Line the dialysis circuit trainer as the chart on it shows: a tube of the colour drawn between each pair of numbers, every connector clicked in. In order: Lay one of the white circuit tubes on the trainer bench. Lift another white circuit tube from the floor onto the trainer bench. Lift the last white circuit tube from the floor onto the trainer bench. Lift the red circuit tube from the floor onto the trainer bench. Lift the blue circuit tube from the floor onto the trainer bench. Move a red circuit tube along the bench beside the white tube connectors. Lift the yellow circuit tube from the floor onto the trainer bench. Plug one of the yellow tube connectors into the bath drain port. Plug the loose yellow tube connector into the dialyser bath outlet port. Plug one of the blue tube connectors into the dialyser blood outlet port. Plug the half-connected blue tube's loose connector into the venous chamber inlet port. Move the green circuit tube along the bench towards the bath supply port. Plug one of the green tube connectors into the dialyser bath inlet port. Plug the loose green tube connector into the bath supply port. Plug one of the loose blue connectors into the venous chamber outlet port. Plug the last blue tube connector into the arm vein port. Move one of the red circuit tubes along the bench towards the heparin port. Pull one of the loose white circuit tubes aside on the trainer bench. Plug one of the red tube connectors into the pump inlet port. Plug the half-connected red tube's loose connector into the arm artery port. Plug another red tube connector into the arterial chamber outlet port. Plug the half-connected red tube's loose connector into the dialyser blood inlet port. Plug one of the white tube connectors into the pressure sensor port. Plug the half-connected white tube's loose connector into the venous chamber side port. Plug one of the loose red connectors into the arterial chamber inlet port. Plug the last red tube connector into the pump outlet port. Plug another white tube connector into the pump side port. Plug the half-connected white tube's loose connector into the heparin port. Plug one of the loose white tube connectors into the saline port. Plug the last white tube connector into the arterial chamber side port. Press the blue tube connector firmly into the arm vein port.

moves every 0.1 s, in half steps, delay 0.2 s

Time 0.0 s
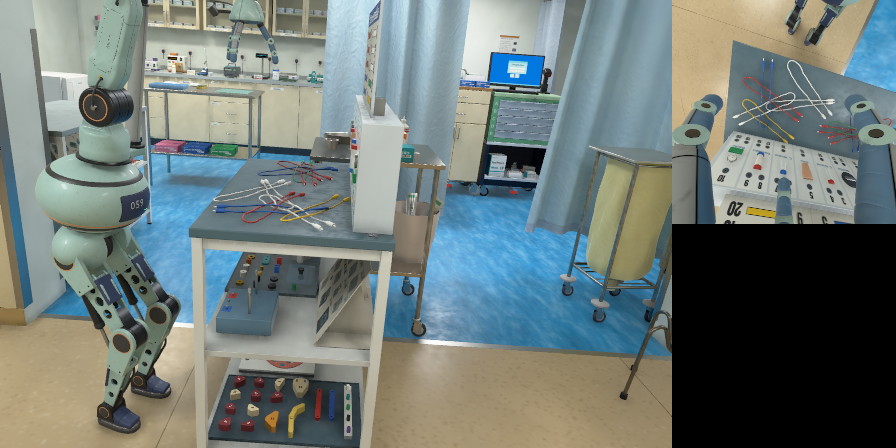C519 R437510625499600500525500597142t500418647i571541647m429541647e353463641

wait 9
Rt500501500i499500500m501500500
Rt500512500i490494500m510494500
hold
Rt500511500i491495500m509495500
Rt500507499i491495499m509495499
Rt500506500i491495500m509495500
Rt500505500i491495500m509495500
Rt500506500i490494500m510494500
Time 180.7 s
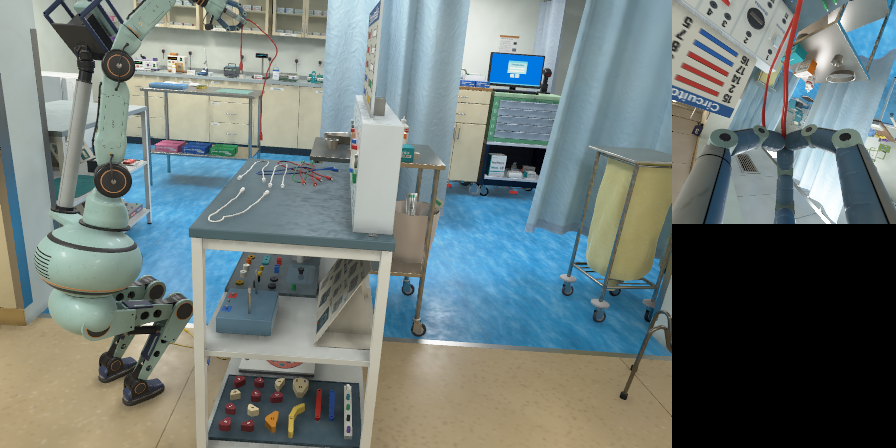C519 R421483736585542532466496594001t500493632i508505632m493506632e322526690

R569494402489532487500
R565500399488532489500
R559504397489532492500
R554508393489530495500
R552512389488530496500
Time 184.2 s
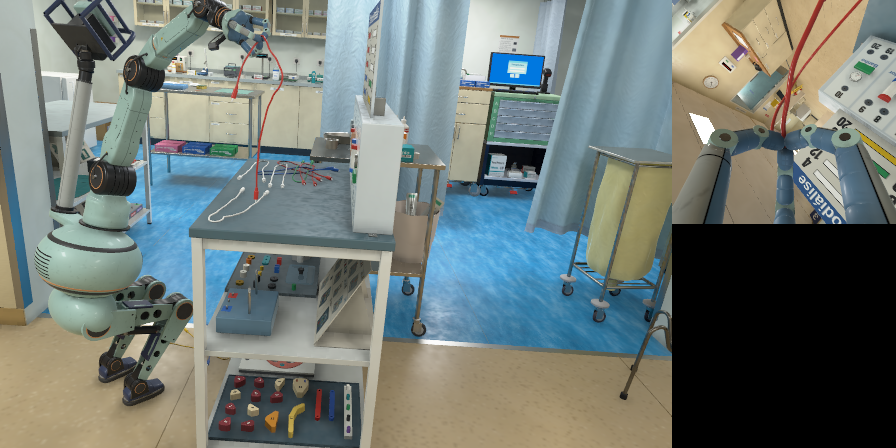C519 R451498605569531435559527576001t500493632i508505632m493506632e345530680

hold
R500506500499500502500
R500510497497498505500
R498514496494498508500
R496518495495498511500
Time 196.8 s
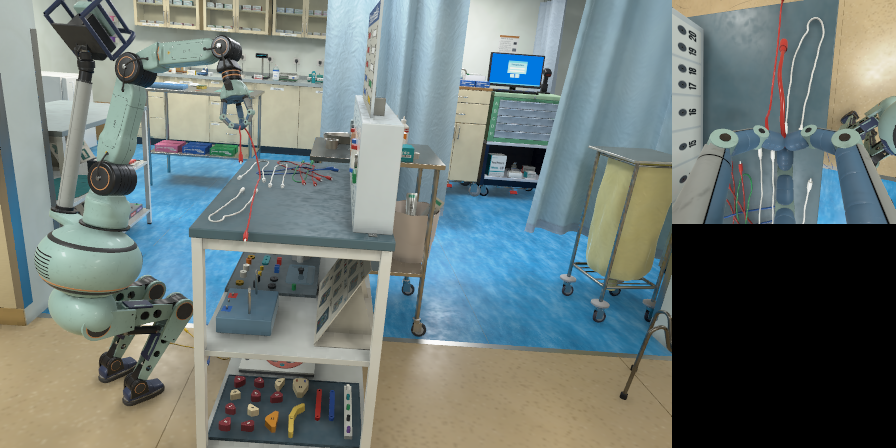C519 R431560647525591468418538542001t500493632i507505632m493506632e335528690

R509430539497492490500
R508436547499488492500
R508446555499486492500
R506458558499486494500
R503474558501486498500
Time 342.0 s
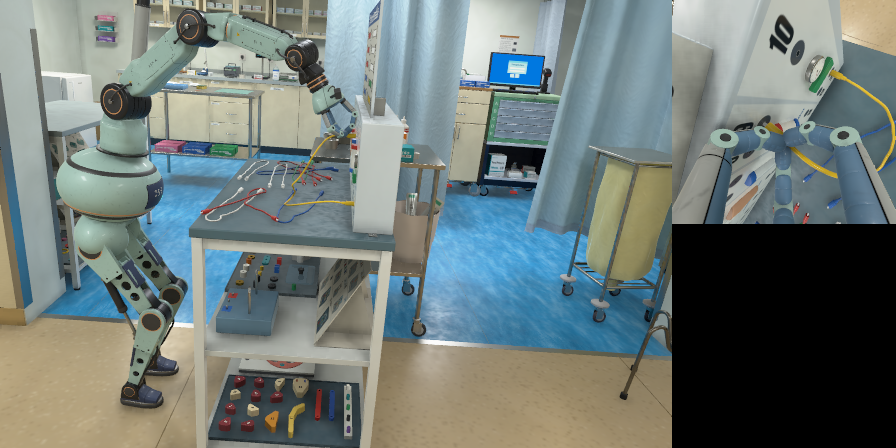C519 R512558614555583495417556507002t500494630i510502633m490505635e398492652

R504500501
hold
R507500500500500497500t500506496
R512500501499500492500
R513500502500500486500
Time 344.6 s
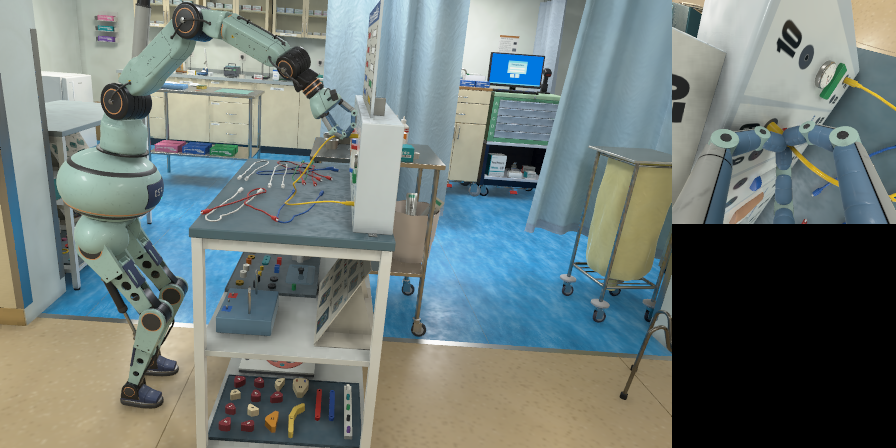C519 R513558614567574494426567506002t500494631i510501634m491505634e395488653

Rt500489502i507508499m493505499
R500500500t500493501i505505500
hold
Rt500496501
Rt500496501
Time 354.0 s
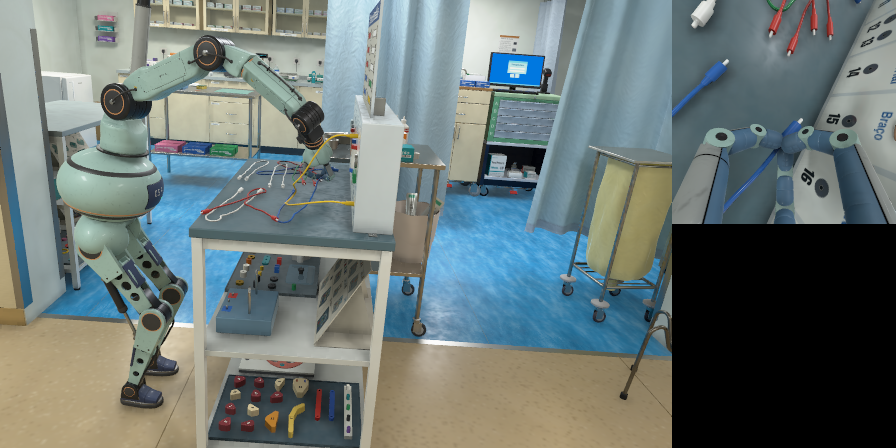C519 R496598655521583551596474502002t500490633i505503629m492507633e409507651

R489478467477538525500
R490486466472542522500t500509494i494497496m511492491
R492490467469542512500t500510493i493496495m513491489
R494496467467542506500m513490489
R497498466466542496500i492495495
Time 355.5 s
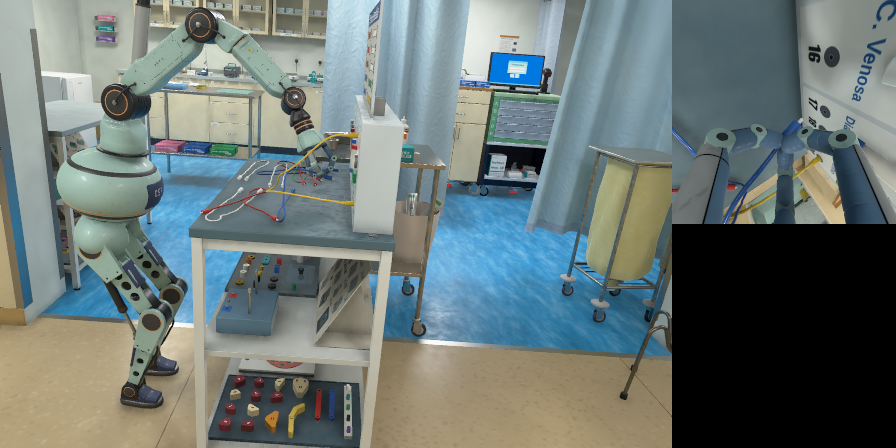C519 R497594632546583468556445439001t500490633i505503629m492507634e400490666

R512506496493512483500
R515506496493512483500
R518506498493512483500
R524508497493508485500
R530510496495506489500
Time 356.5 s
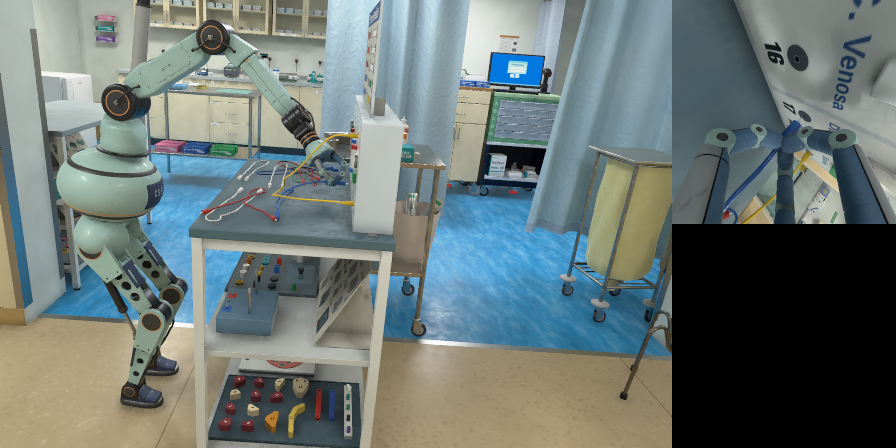C519 R508598631557567453533429438001t500490633i505503629m492507634e407499669

hold
hold
R501500496
R500502493
R501504488
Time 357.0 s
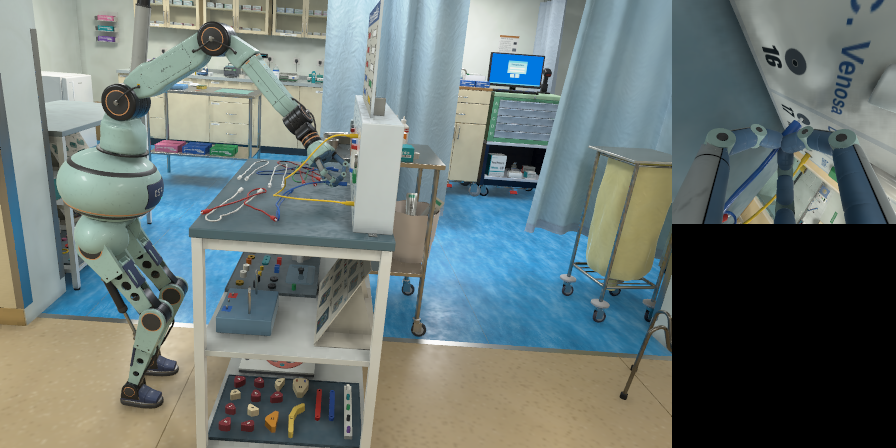C519 R509598631557567453533429438001t500490633i505503629m492507634e407499669

R502506487500502500500
R503506485
R503506485
R506504487500502500500
R510502490
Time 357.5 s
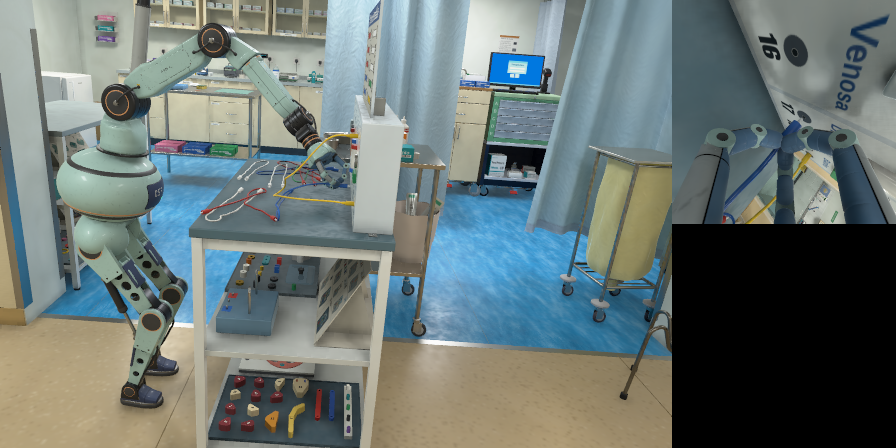C519 R509599627557567452533429438001t500490633i505503629m492507634e408501667

R512502494
R512502496
R510500500
R509498501t500509494i494497496m512491490
R507500500t500510493i493496495m513491489
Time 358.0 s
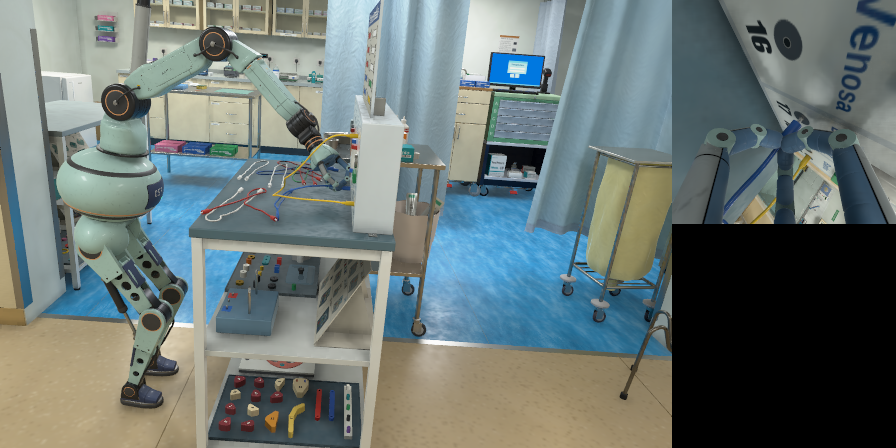C519 R512600626556567452532429438001t500490633i505502629m492507634e410503667

R506500499500500500500t500511492i492495494m514490488
hold
hold
R508498499499498494500
R513498499498494489500
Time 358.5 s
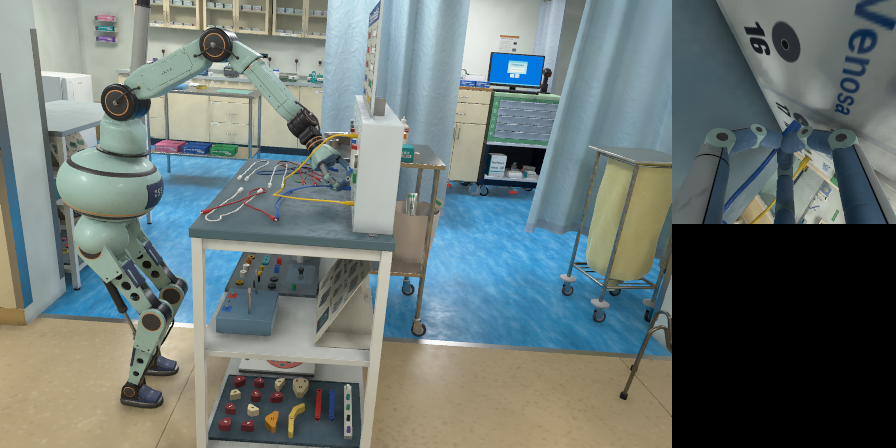C519 R512600626556568452532429438001t500490633i504502629m492506634e410503666

R516500499498492486500
R517500500498490486500
R517500500499492487500
R514500500500494490500
hold
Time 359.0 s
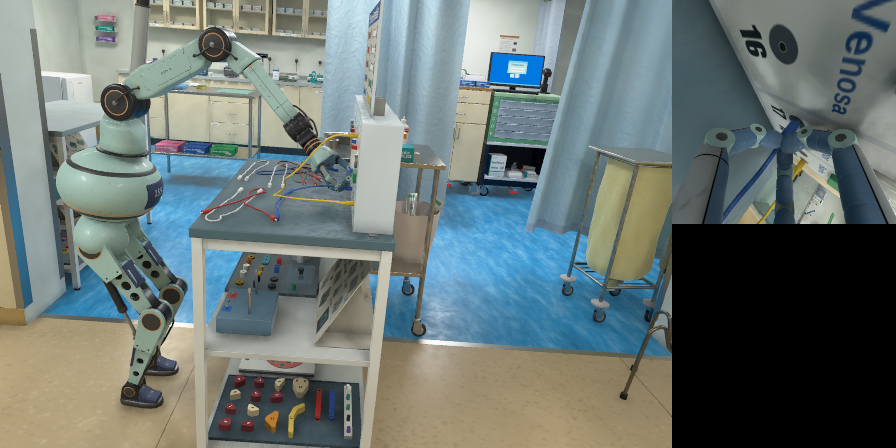C519 R514600626565561455529425441001t500489633i504502629m491506634e410503665

hold
R508500499
R503500500
R500500500
R498500499
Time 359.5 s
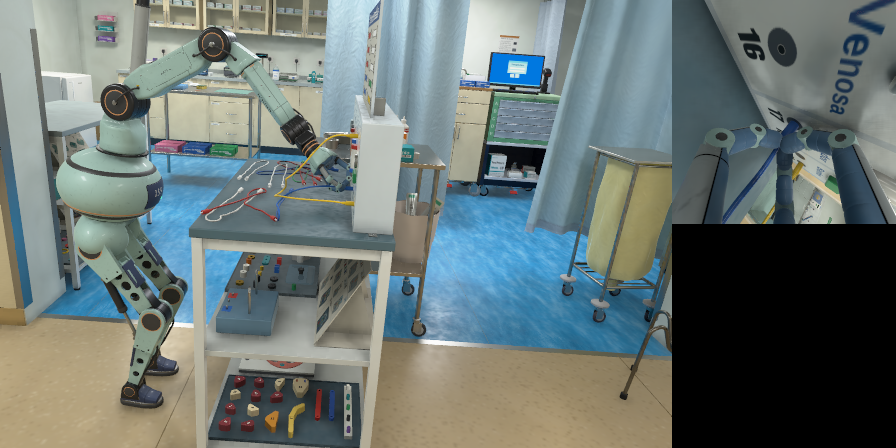C519 R514600626567559456528424441001t500489633i504502629m491506634e409503665

R498500499
Rt500509494i496498497m511493491
hold
hold
Ri495497497
hold
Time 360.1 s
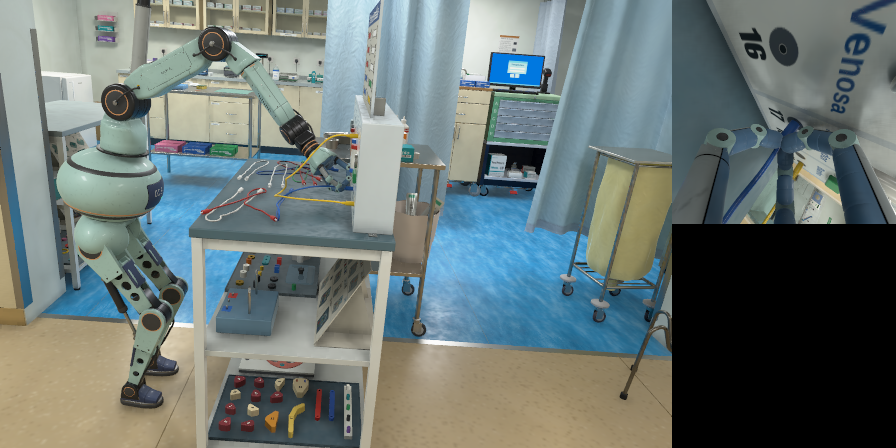C519 R514600626568559456528424441001t500490633i505503630m492507634e409503665

Rt500504496i499499499m506495494
Rt500497498i506503502m498499497
Rt500492500i511506503m493502499
R497500500t500492500m492503499
R494498501t500493500i508505502m492503500
R493498503t500498500m496502500
R489498502i501501500m499501500
R485496504
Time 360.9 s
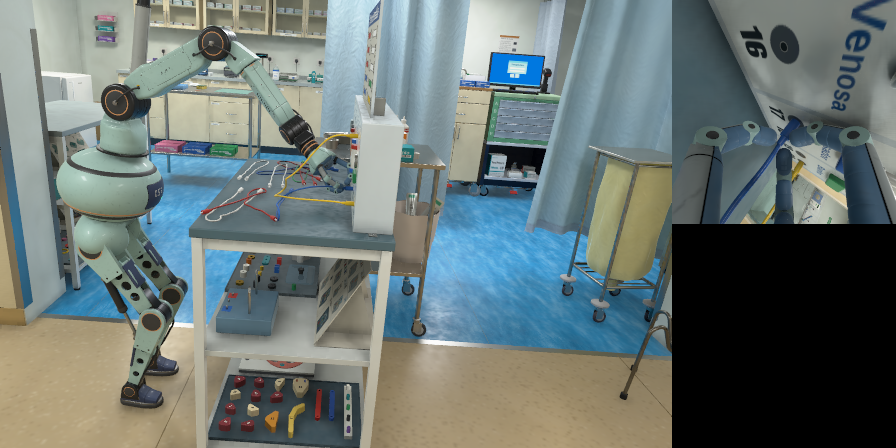C519 R513600626568559456528424441020t500481633i515508632m484509632e409502665

R480490508
R475484511
R464472516502502501500
R456462518505502503500
R454462516514506508500
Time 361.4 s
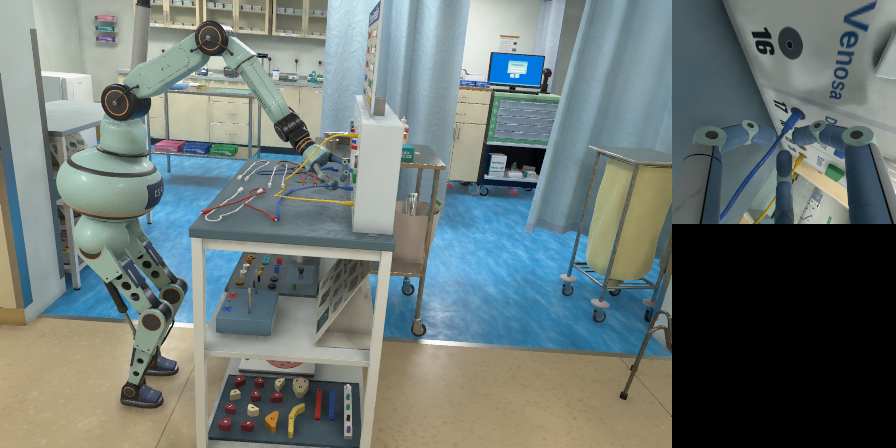C519 R507597628568559456528424441021t500482633i516509632m484510632e405496667

R457464516524508512500
R467470516525508513500
R477480511519508511500
R483486507517506510500
R485486507516506509500
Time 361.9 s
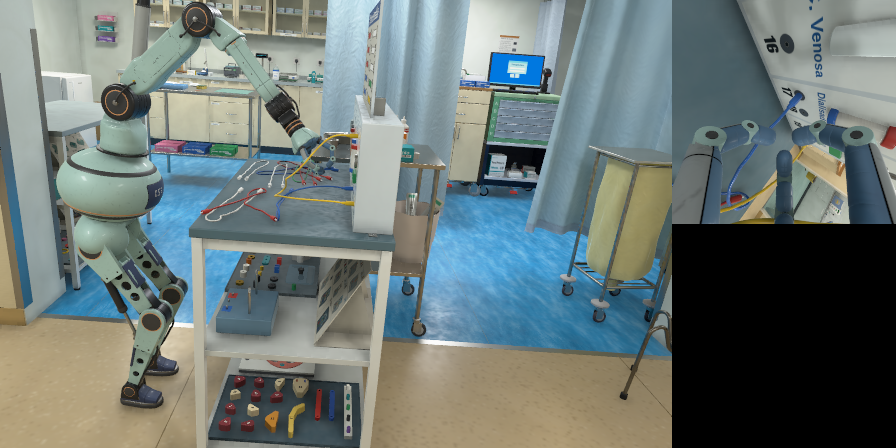C519 R496588632560571462529437428021t500482633i516509632m484510632e395485668

R485488507516506509500
R484488508516506509500
R481488509519506508500
R479488509522508511500
R473486510528510515500
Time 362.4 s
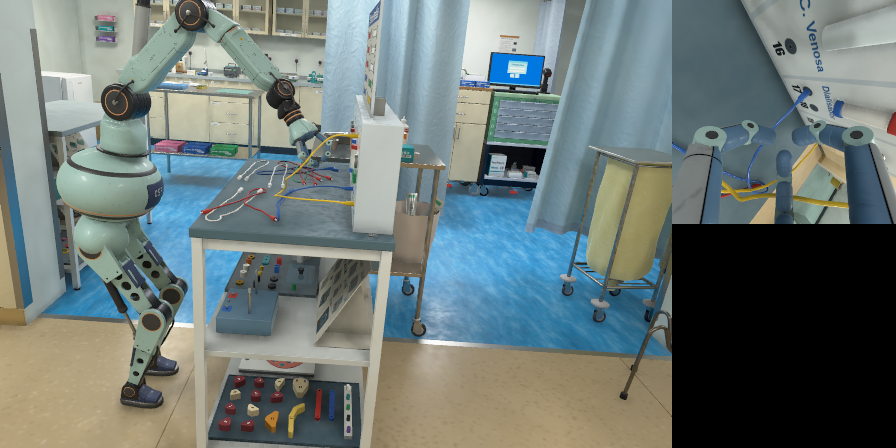C519 R492585634552580470530450418021t500482633i516509632m484510632e391481667

R467488516536512518500
R461492521544514521500
R457498523549516525500
R457510526550516526500
R457524526552518527500
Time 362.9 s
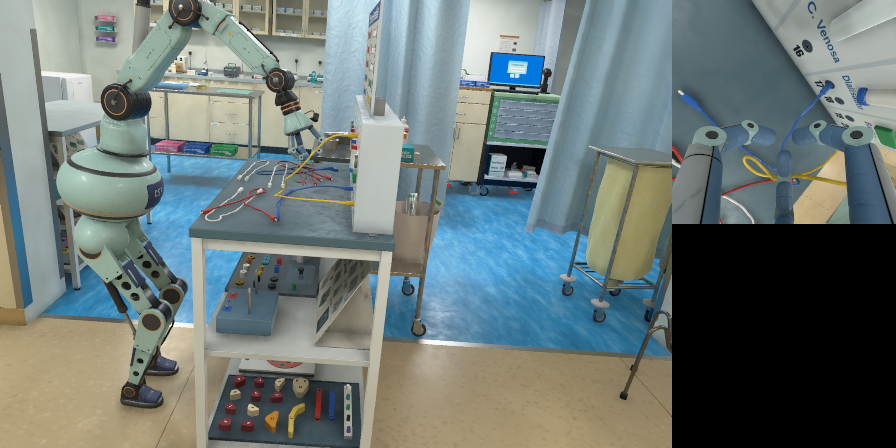C519 R482582639536593492525483405021t500482633i516509632m484510632e388479664

R464536523552518527500
R468546521552518527500
R472556519550516526500
R476562517548516526500
R481562516541514522500
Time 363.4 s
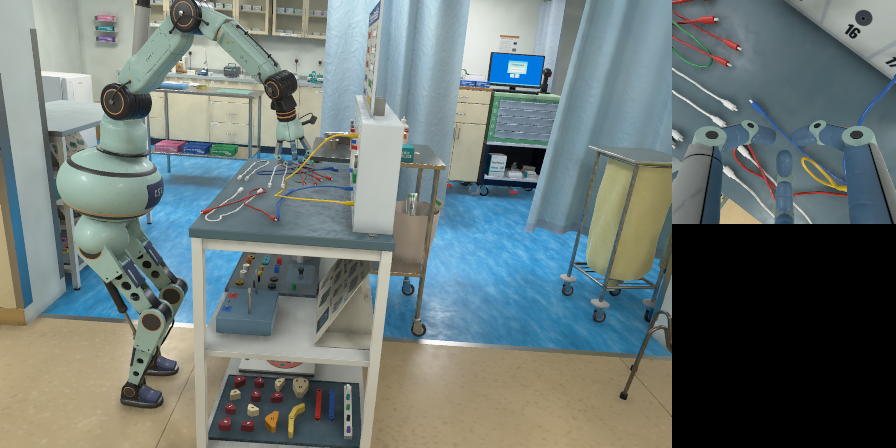C519 R473589646517594529509528404021t500482633i516509632m484510632e393485657

R487560515533512516500
R491548513519506508500
R495536511507502505500
R498518506
R499506502500500500500
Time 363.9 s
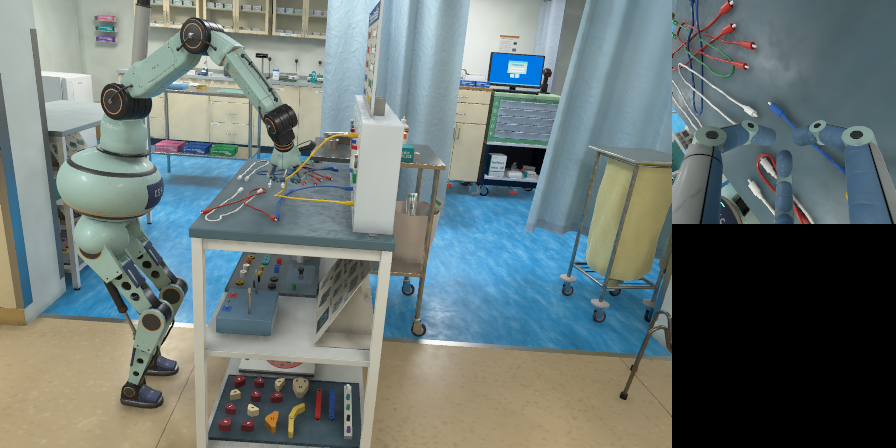C519 R468603651507582557492557418021t500482633i516509632m484510632e402499648

hold
hold
R501502508
R503504520
R507508532500502500500
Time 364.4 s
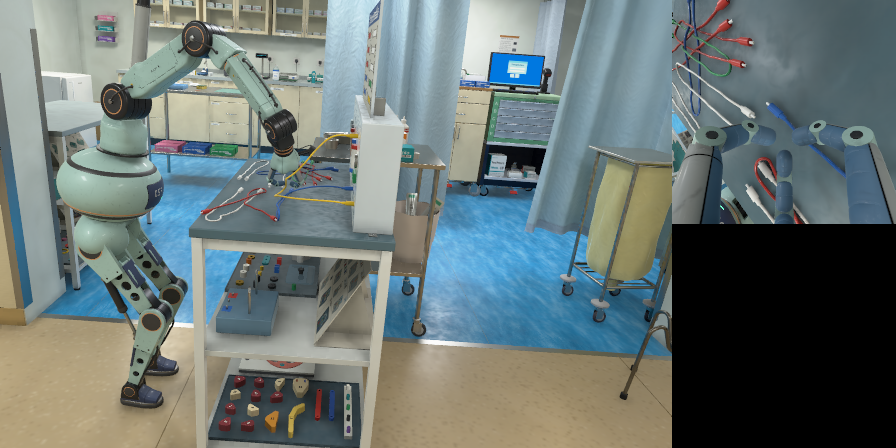C519 R467606652506582557491557419021t500482633i516509632m484510632e403500648

R508514537
R506524533500502500500
R504530525500502500500
R502530514
R501528506
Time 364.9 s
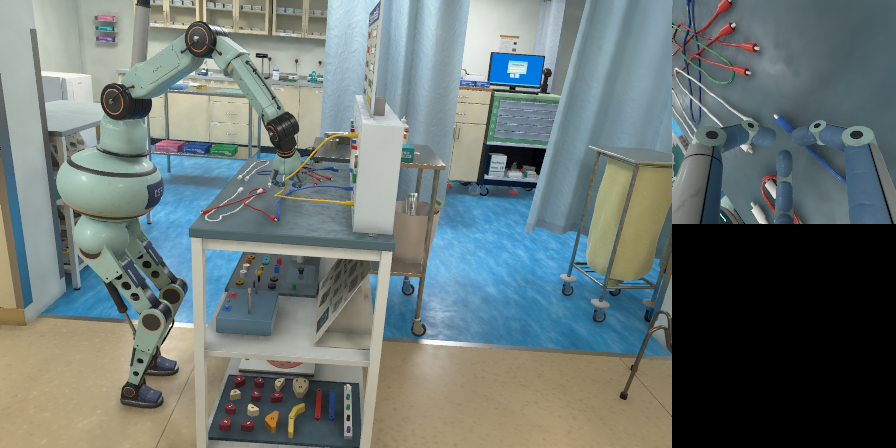C519 R469610660507582557490557419021t500482633i516509632m484510632e405501651

R500522500
R500514500
R500508500
hold
Rm500500501
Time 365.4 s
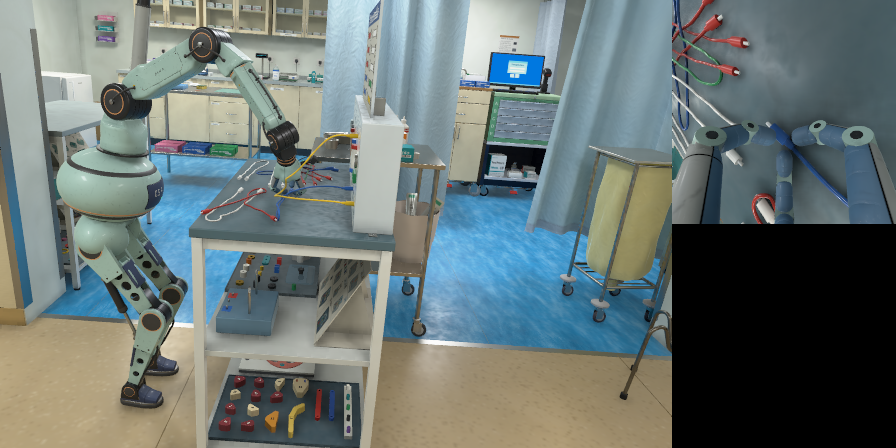C519 R469616662507582557490557419021t500482633i516509632m484509632e407504651

hold
Rt500506500i496498500m504498501
hold
R501504498i496498500m505498500
Rt500499500i496498500m505498500
Rt500499500i496498500m505497500
R500506497i496498500m502499500
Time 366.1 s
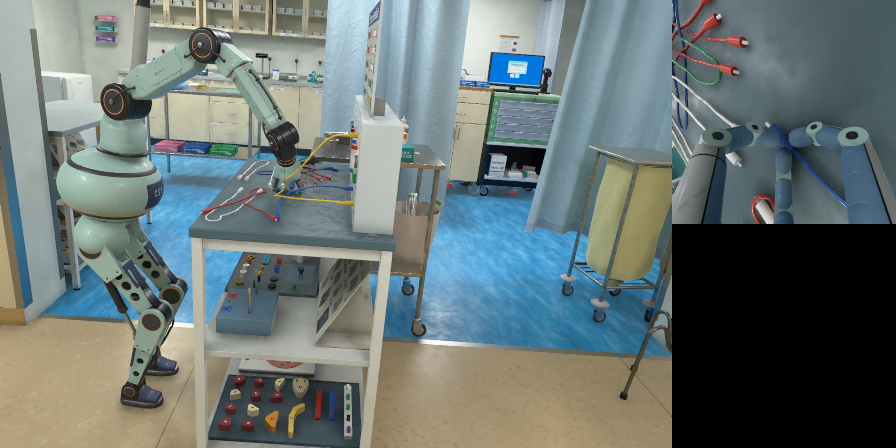C519 R469616662507582557490557419012t500486633i512507632m488507633e407504651

Ri496498500m500501500
R501504498t500503498i498499498m504499497
Rt500505497i496498496m506498496
R500496500i496498496
R501488498
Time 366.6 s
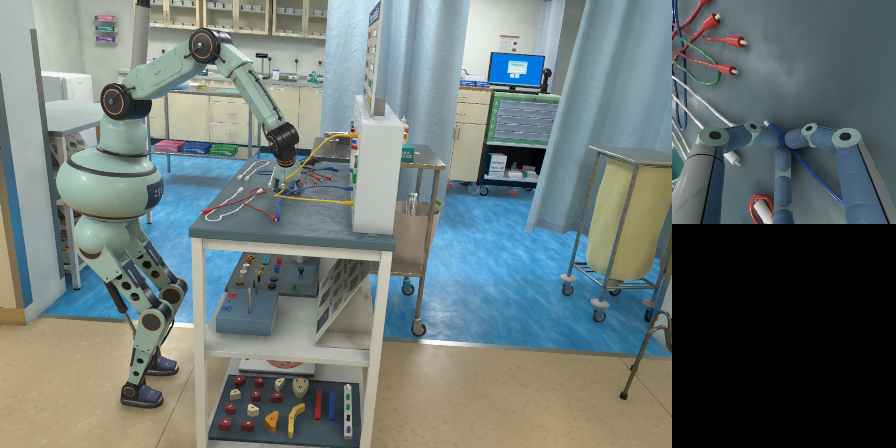C519 R469616661507582557490557419009t500485632i509505633m490505633e407505650

R503478500t500503499i494498496m507497496
R504470498i493497495m508497495
R508464496t500503499m508496495
R512460494t500503499i491496494m509496494
R512468494t500504498m510496493
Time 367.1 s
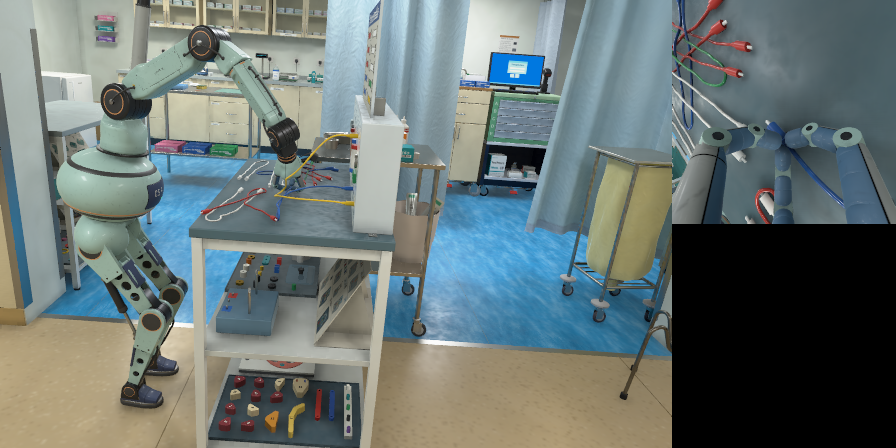C519 R470612661507582557490557419006t500488630i510505632m491504633e406503651

R509476494i490496493
R505488496m510495493
Rt500502500i490496493m511496493
hold
hold
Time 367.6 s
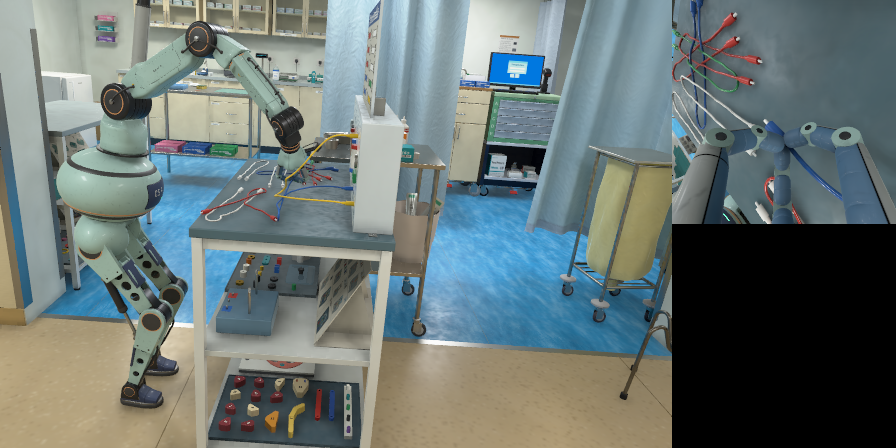C519 R472605659507582557490557419003t500492629i510503632m491503633e404500651

R501486498i489497493
R502470497500502500500
R505452493502508501500
R506440487503516502500
R511430478505530503500
